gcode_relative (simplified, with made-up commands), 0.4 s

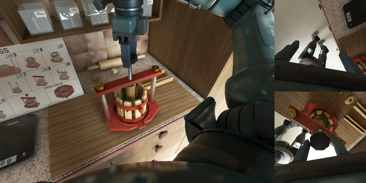R 384 -248 1210, 1 0 -100, 61 -79 1, 58. L 282 281 1244, 0 0 -100, 65 -76 0, 110. Base. Head -38 45. Camera 94 -50 1410, 56 -44 -70, -61 -79 0

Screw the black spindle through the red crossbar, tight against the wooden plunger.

T1 G91 G1 X0.2 Y0.3 Z0.0 A0.0 B0.0 C0.0 S50.3
